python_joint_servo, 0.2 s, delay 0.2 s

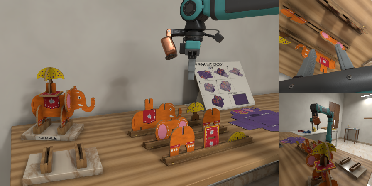R joints -13 -9 102 0 87 -25, 550 110 251, 0 -1 -100, -61 79 -1, 44. Camera 19 754 348, 77 -60 -20, -61 -79 2
arm.servo_j([-0.225, -0.161, 1.774, -0.008, 1.524, -0.435])
arm.gripper.move(0.044)

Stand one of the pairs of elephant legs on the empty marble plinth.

arm.servo_j([-0.383, -0.202, 1.886, 0.000, 1.454, -0.646])
